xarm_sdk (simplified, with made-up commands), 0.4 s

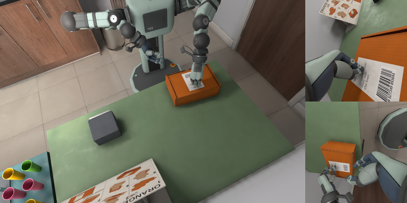R 466 -70 172, 70 70 -13, -20 2 -98, 17, tips 13 19 105, 13 60 106, 5 37 63, -8 34 55. L 594 51 89, 5 7 -100, -86 52 0, 0, tips 11 -36 104, 19 -37 103, 4 -40 105, -10 -42 103. Base. Camera 1062 -233 821, -51 7 -86, 28 96 -9
right.set_servo_cartesian([465.6, -70.3, 172.2, -97.4, 9.0, -46.1])
right.set_gripper_position(181)
right.move_thumb(12.7, 18.6, 104.8)
right.move_index(12.9, 60.1, 105.5)
right.move_middle(5.3, 36.6, 62.6)
right.move_ring(-8.3, 33.9, 55.2)
left.set_servo_cartesian([593.9, 51.3, 88.6, -179.7, 5.0, -121.0])
left.set_gripper_position(0)
left.move_thumb(11.1, -35.8, 103.7)
left.move_index(19.4, -36.5, 103.5)
left.move_middle(3.6, -40.3, 104.9)
left.move_ring(-10.1, -42.4, 102.6)
base.move(0.0, 0.0, 0.0)

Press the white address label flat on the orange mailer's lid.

right.set_servo_cartesian([466.6, -70.7, 171.9, -97.5, 9.0, -46.1])
right.set_gripper_position(183)
right.move_thumb(12.8, 18.8, 104.8)
right.move_index(12.8, 60.1, 105.5)
right.move_ring(-8.3, 34.0, 54.5)
left.set_servo_cartesian([577.1, 91.0, 139.2, -179.5, 5.5, -127.0])
left.set_gripper_position(639)
left.move_thumb(11.8, -2.7, 104.2)
left.move_index(18.7, -75.7, 105.8)
left.move_middle(2.5, -74.5, 105.2)
left.move_ring(-10.3, -71.4, 102.8)
base.move(0.5, -0.1, 0.0)
